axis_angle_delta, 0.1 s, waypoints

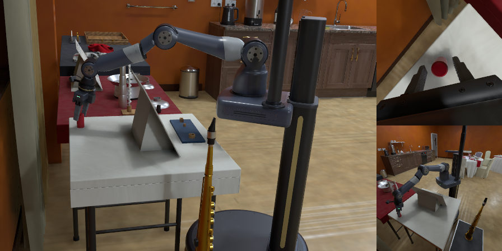R 753 209 53, 26 0 -97, 3 -100 0, 57. Base. Camera -177 1749 638, 26 -91 -33, -96 -29 5

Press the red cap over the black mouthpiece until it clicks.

position: 0.0 0.0 -0.5; rotation: 0.70 0.31 0.64 0.7
base: 0.0 0.0 0.0
